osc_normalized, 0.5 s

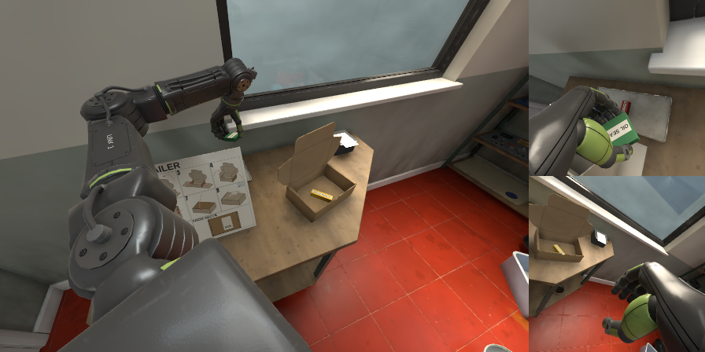R 436 -198 425, 13 11 -99, 74 65 17, 37, tips 15 21 124, 21 73 125, 4 73 125, -12 74 122, -28 76 109. L 404 557 259, 13 -18 -97, 32 -92 22, 44, tips 15 -17 124, 21 -77 126, 4 -76 125, -13 -75 121, -27 -73 109. Base. Head 46 46. Camera 78 59 642, 48 50 -72, 72 -70 0

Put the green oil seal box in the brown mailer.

[0.000, -0.003, 0.000, 0.000, 0.000, 0.000, 0.21, 0.000, 0.000, 0.000, 0.000, 0.000, 0.000, 0.000, 0.000, 0.000, 0.000, 0.000, 0.000, 0.000, 0.000, 0.000, 0.403, -0.580, 0.448, 0.089, -0.190, -0.568, 0.39, 0.000, 0.000, 0.000, 0.000, 0.000, 0.000, 0.000, 0.000, 0.000, 0.000, 0.000, 0.000, 0.000, 0.000, 0.000, 0.000, 0.000, 0.000, 0.000, 0.000]
